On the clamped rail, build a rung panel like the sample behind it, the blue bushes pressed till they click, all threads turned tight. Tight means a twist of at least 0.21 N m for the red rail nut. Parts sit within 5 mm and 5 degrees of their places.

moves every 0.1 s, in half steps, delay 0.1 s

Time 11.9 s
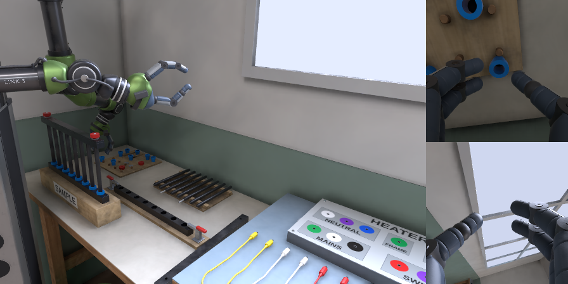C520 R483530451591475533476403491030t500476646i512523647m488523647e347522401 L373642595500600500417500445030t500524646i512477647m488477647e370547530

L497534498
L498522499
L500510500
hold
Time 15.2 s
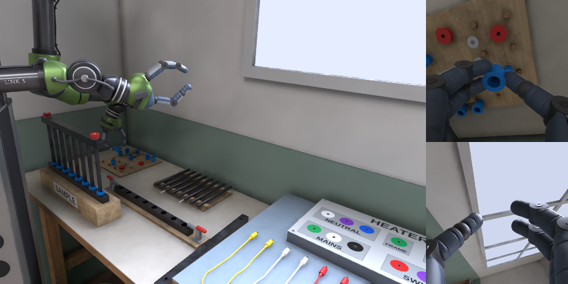C520 R483531451591475533476403491030t500476646i512523647m488523647e347522401 L398628577512599508412515455013t500515644i512486646m488483646e360545513

L579490404500504490500
L573498400
L568506396500498497500
L557516391500496503500
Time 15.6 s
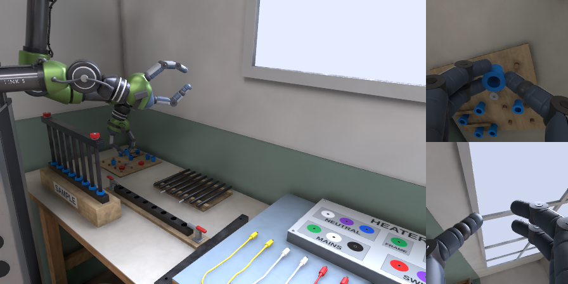C520 R483530451591475533476403491030t500476646i512523647m488523647e347522401 L412625561518598509411520459013t500515644i512486646m488483646e352544513

L548524387500492507500
L534528382501490513500
L519530379503488517500
L500528378505490521500t500476488
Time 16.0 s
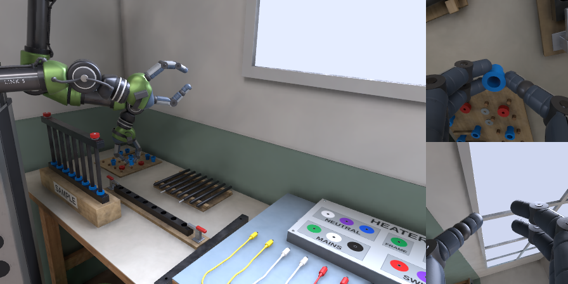C520 R483530451591475533476403491030t500476646i512523647m488523647e347522401 L421629541514598511412517455013t500515644i512486646m488483646e350545521

L488526384507490522500
L481530409506492519500
L482532436505494513500
L487524466
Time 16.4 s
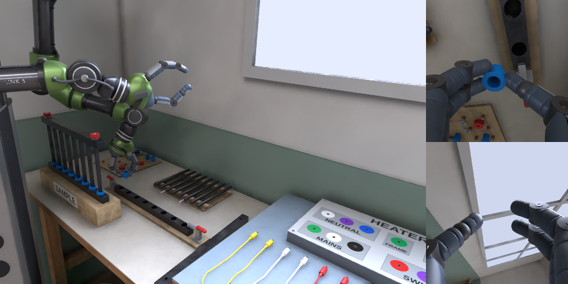C520 R483531451591475533476403491030t500476646i512523647m488523647e347522401 L420634521501599516413509451013t500515644i512486646m488483646e355546527

hold
L498504496499500502500t500479490i500519491m500523489
Lt500484494i500514494m500518492
hold
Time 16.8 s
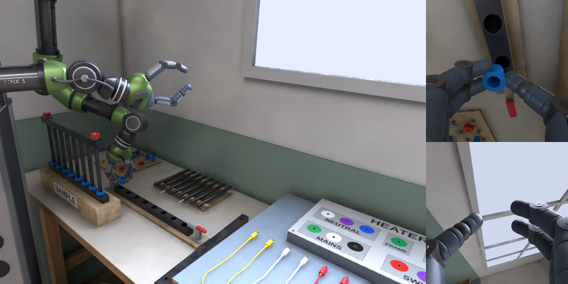C520 R483531451591475533476403491030t500476646i512523647m488523647e347522401 L418637517497598517414506450014t500515644i512486646m488483646e357546528

L500502500
L494512498504500501500m500517493
L491522496506500502500
L491520496506500502500
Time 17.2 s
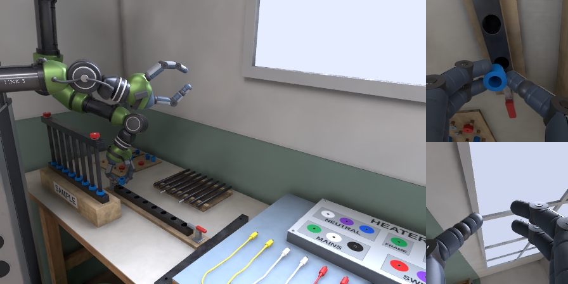C520 R483531451591475533476403491030t500476646i512523647m488523647e347522401 L418638516497598518414506450014t500517645i512486645m488484646e358546528

hold
L498504499
hold
hold
